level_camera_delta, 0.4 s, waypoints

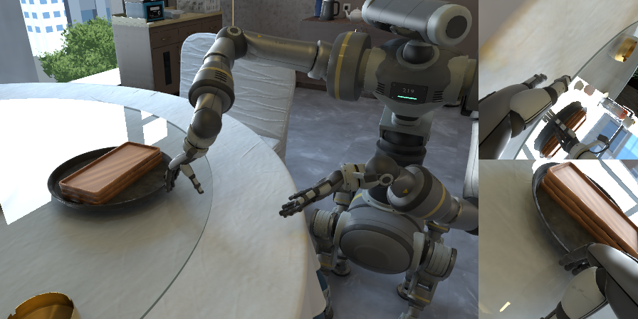R -143 527 848, 15 98 -11, -91 18 38, 81, tips 13 -11 103, 17 88 104, 3 90 105, -10 90 102, -24 88 86. L 124 427 740, -91 -39 14, 41 -90 15, 41, tips 57 -74 73, 29 -123 78, 5 -132 82, -19 -125 78, -41 -104 69. Camera 553, 0 46 89, 100 -1 0

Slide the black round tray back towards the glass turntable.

R481500508500500500500t500500500i500500500m500502499r500500500 L500500500500500500501t500500500m499499499r500500500l500499499
